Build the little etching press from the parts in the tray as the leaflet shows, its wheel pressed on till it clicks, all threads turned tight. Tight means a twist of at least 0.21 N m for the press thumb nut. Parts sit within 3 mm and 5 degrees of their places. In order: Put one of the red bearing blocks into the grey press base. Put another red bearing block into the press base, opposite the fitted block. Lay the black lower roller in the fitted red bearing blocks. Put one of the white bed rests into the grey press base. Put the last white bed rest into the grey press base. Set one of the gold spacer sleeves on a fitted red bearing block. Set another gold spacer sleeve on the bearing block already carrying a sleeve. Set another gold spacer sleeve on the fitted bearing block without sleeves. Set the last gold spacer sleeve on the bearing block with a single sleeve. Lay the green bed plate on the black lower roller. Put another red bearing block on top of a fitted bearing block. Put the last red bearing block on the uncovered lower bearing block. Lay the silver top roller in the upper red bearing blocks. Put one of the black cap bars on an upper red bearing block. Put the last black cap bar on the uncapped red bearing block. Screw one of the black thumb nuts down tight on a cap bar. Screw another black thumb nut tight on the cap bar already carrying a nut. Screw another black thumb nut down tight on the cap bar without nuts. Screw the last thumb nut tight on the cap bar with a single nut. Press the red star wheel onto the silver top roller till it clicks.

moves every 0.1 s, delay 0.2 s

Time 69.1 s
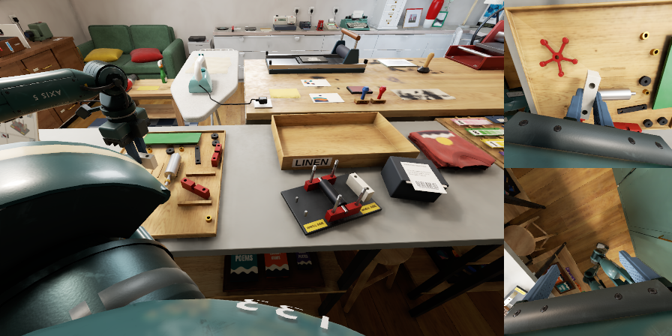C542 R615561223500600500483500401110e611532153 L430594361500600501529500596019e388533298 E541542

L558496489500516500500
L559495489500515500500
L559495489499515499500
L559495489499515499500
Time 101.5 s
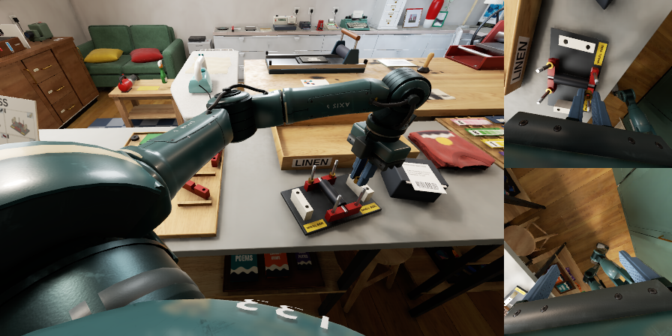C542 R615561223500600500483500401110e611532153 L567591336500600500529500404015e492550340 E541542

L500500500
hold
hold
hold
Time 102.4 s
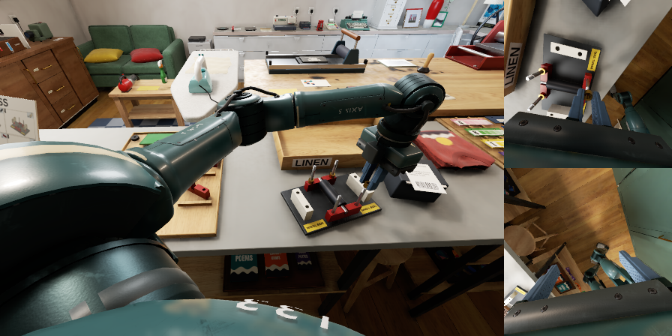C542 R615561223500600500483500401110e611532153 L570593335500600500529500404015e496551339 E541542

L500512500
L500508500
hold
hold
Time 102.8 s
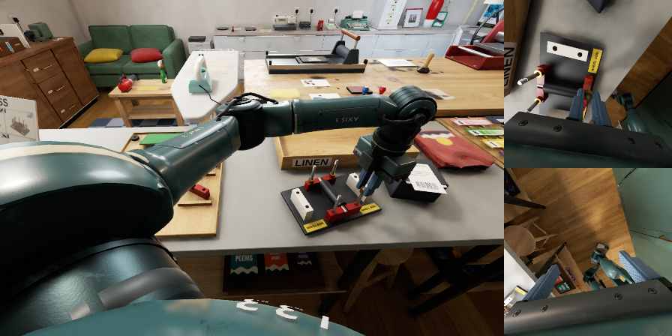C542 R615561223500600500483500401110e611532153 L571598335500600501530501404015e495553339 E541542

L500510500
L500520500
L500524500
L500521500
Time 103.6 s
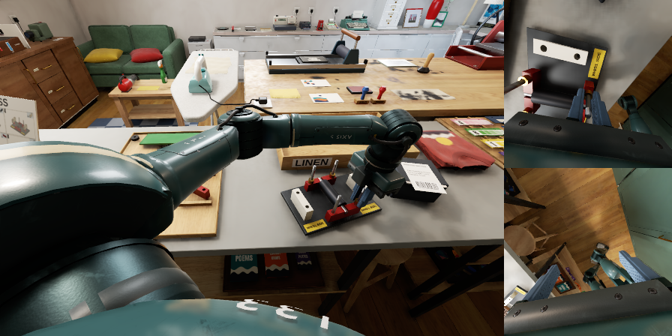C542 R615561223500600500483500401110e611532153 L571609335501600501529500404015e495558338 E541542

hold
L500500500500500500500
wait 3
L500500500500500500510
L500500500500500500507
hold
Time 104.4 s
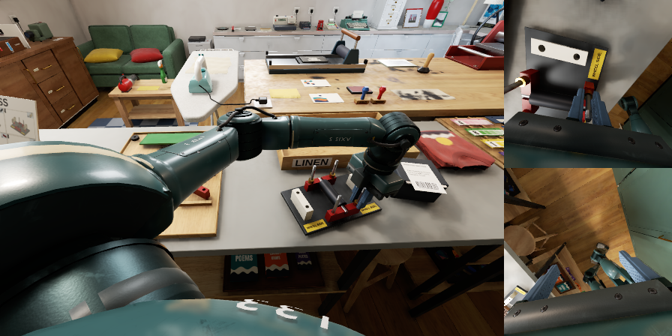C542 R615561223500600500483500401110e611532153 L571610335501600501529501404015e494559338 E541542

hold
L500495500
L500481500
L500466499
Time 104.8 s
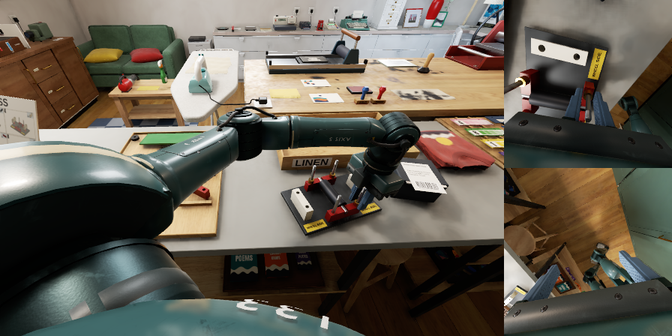C542 R615561223500600500483500401110e611532153 L571610335501600501529501404022e494559338 E541542

L500454499
L494451502499500501507
L479459508
L462473514500499500500e463481517
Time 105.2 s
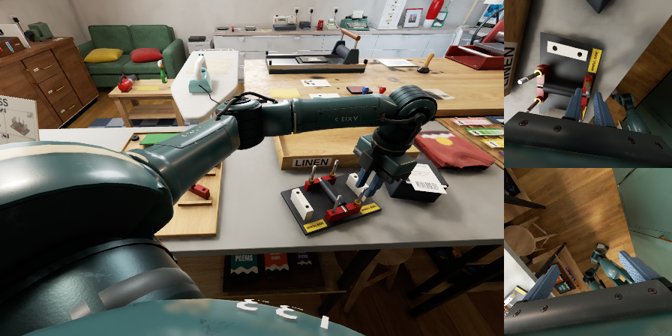C542 R615561223500600500483500401110e611532153 L570594335501600501529501404022e495553339 E541542

L450488519
L445497520
L444501520
L444500520499499501500
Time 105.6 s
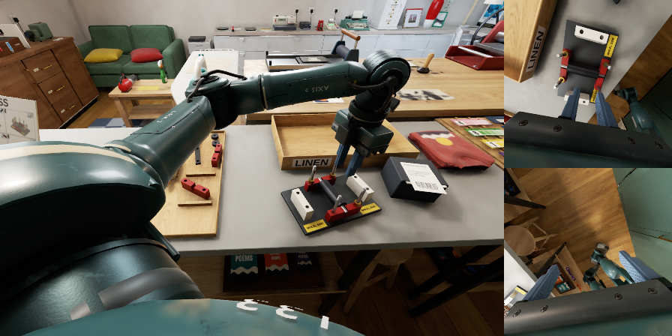C542 R615561223500600500483500401110e611532153 L553585341501600501530501405029e482545345 E541542

L443501521
L443503521
L443505520
L444507520
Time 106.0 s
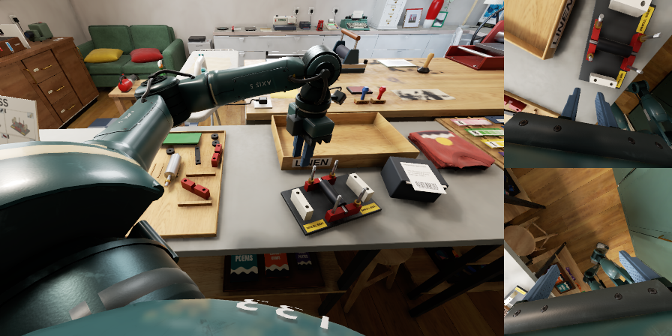C542 R615561223500600500483500401110e611532153 L529585350500600500531500405029e458546348 E541542

L444509520500499500500
L444509520
L444509520
L444509520
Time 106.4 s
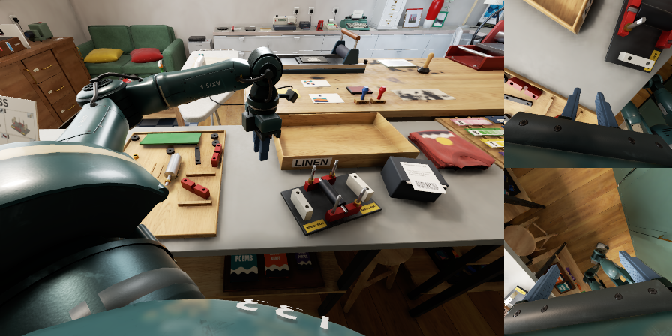C542 R615561223500600500483500401110e611532153 L505589359500600500532500405029e434546343 E541542

L444509520500499501500
L444509520
L444509520
L444508519
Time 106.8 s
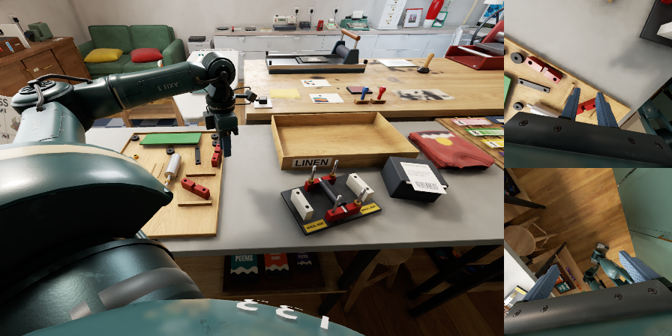C542 R615561223500600500483500401110e611532153 L481593368500600500533500405029e416544334 E541542

L444508519500499500500
L444509519
L444509519
L444509520
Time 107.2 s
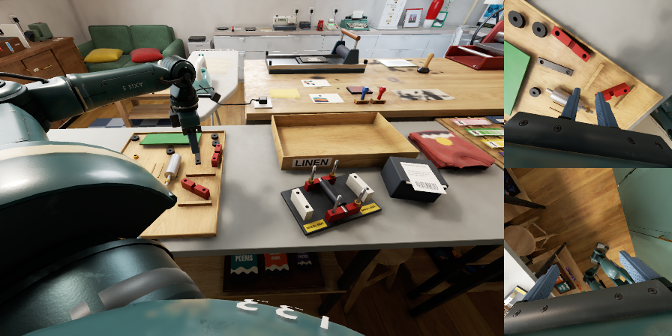C542 R615561223500600500483500401110e611532153 L457597377500600500534500406029e405540325 E541542

L444509520
L444509519500499500500
L444508519
L445509519
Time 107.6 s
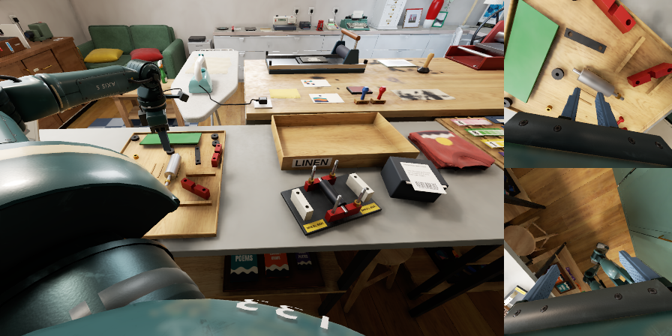C542 R615561223500600500483500401110e611532153 L433601386500600500534499406029e400537319 E541542

L447509518
L451508517
L462506513501499501500
L476504508
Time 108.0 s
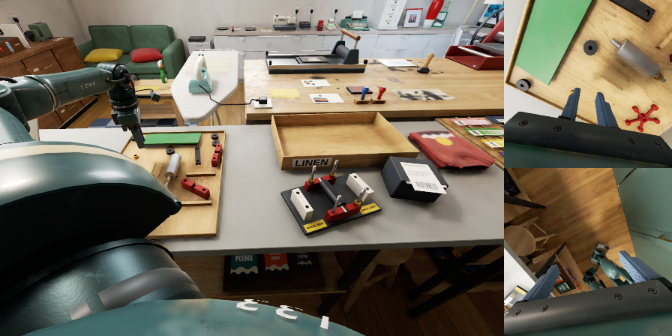C542 R615561223500600500483500401110e611532153 L409605395500600499535499406029e401538320 E541542

L489502504
hold
hold
hold
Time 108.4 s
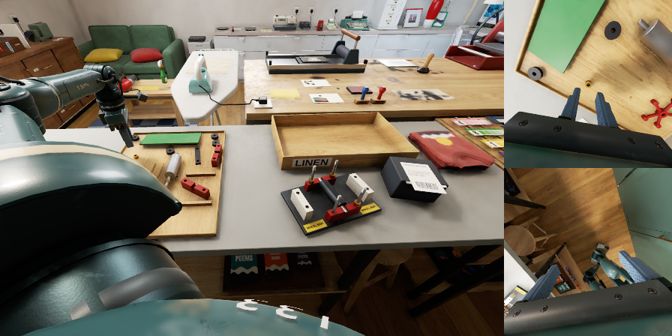C542 R615561223500600500483500401110e611532153 L400606398500600500536500407029e404540324 E541542

hold
hold
L501500501
hold
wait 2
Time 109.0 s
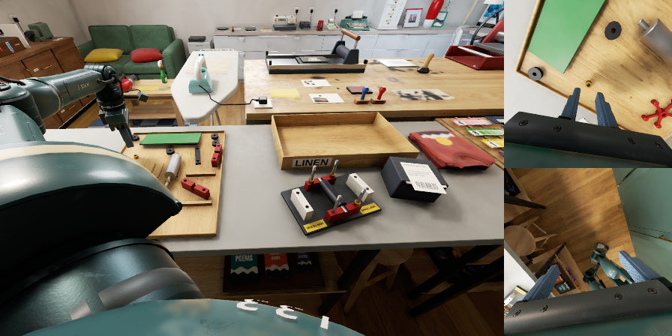C542 R615561223500600500483500401110e611532153 L400606399499600500536501407029e404540324 E541542

L499511499500500499500
L498522498500501499500
L498527499
L499526500
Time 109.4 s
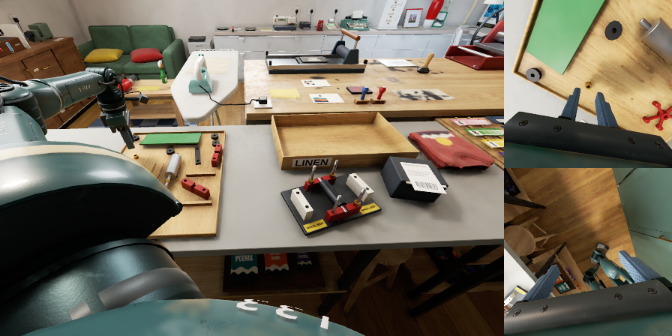C542 R615561223500600500483500401110e611532153 L400609398500600500535500406029e404540324 E541542

L500521500
L500514500
L500507500
hold
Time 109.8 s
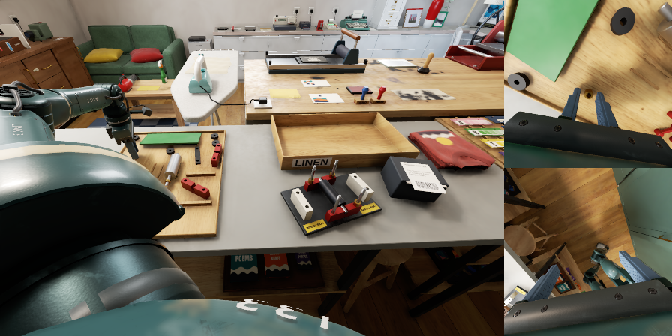C542 R615561223500600500483500401110e611532153 L400620398501600500535500406029e406543326 E541542

hold
L500499500500500500481
hold
hold
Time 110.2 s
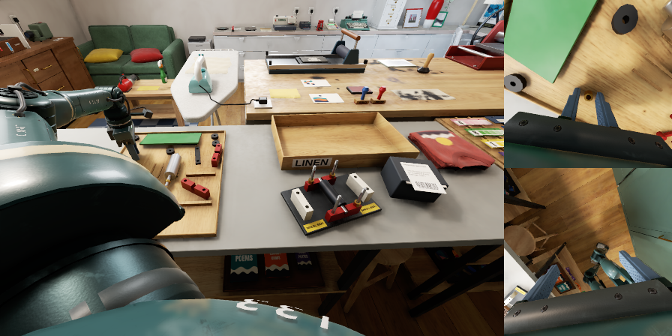C542 R615561223500600500483500401110e611532153 L400621398501600500535500406029e406543326 E541542

L500500500
hold
hold
L500485500500500500494
L502468499500500500504
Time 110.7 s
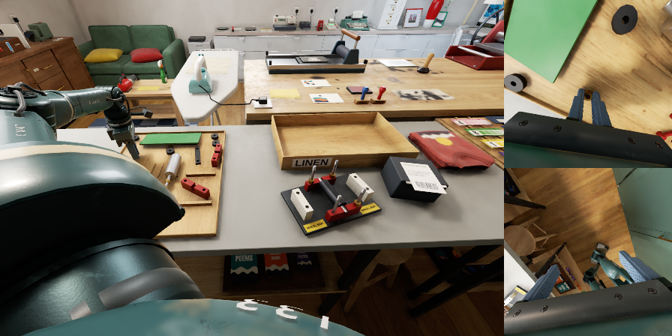C542 R615561223500600500483500401110e611532153 L400621398501600500535500406015e406543326 E541542

L509457496
L519458492499500500500
L535470486e487492485
L549485480e487496485
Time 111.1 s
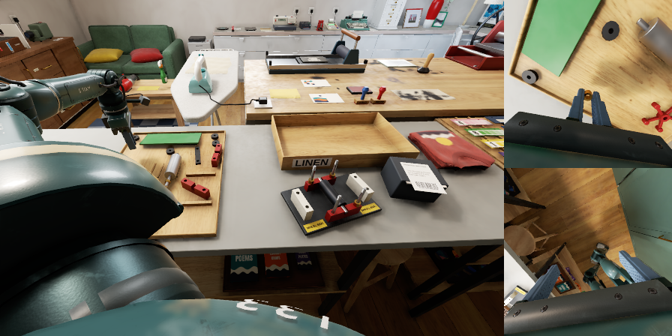C542 R615561223500600500483500401110e611532153 L403607397500600500535500406015e403540323 E541542

L555494477500501500500
L556497477
L557498477
L558497477
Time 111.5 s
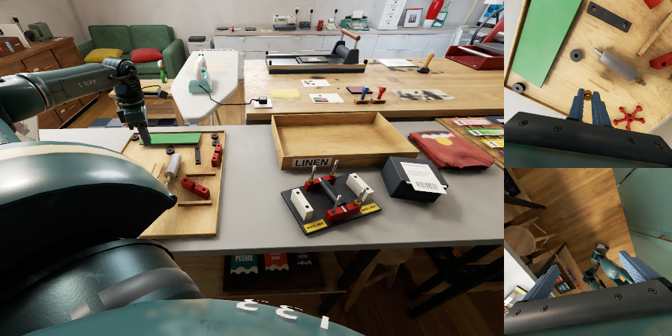C542 R615561223500600500483500401110e611532153 L423600388500600501534501406015e398537317 E541542

L557497476499501499500
L557496476
L557496477
L557496477499501500500
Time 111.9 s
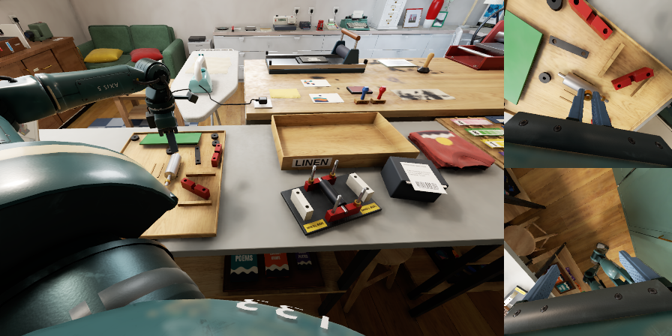C542 R615561223500600500483500401110e611532153 L447598377500600500533500406015e399537318 E541542

L557496477
L556496477
L556496477
L557496476500501500500e532510526
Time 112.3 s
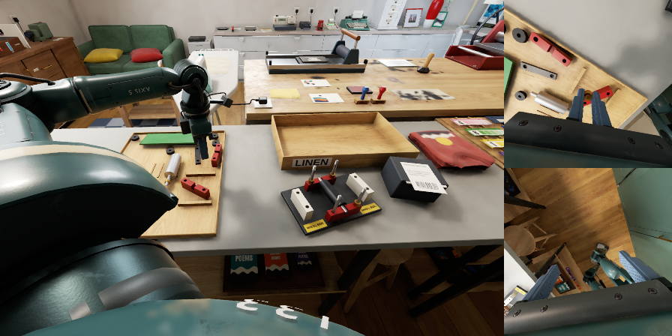C542 R615561223500600500483500401110e611532153 L471596366500600500532500405015e406540325 E541542

L557496476
L557496477
L556496476
L556496476
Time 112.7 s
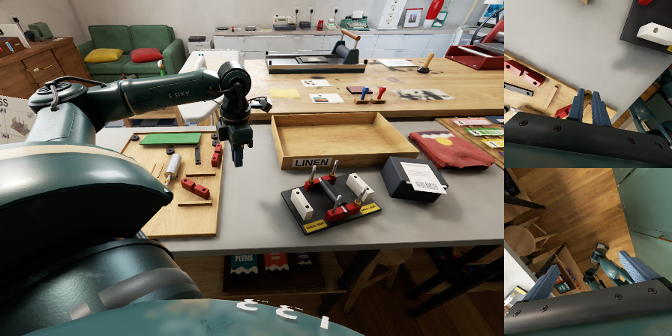C542 R615561223500600500483500401110e611532153 L495594356500600500531500405015e420545336 E541542

L556496476500501500500
L557496476
L557497476
L556498476500501499500e557501504
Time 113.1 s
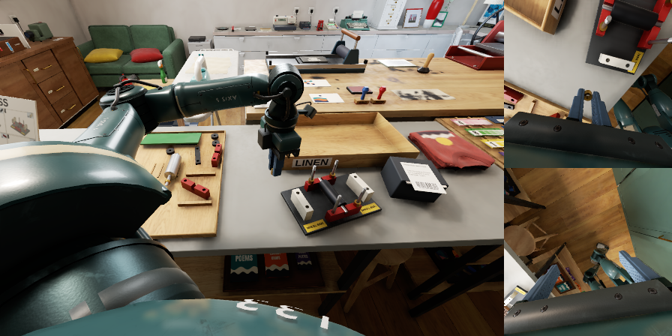C542 R615561223500600500483500401110e611532153 L519592345499600500531500405015e442549345 E541542

L555499476e555497500
L553499477e553498496
L543500481e545501493
L530500487
